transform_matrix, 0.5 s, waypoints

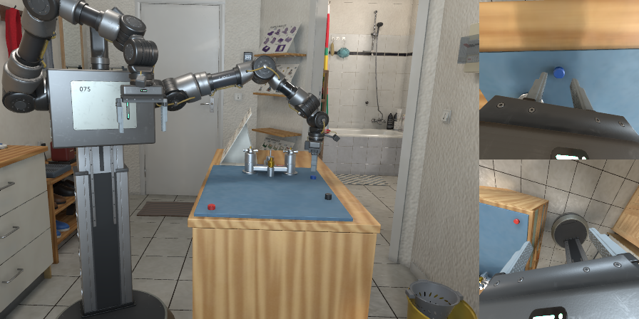R 453 61 1144, 0 0 -100, 0 -100 0, 110. L 268 826 923, 0 -1 -100, 74 -67 0, 46. Base. Camera 1547 -173 1292, -87 44 -21, 44 90 3
right matrix: 1.000 0.000 0.000 0.453 0.000 -1.000 -0.001 0.061 0.000 0.001 -1.000 1.144; gripper: 0.110
left matrix: 0.667 0.745 -0.001 0.268 0.745 -0.667 -0.008 0.826 -0.006 0.005 -1.000 0.923; gripper: 0.046
base: 0.000 0.000 0.000

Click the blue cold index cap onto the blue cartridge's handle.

right matrix: 1.000 0.000 0.000 0.453 0.000 -1.000 0.000 0.061 0.000 0.000 -1.000 1.144
left matrix: 0.667 0.745 -0.002 0.269 0.745 -0.667 -0.009 0.827 -0.008 0.005 -1.000 0.889
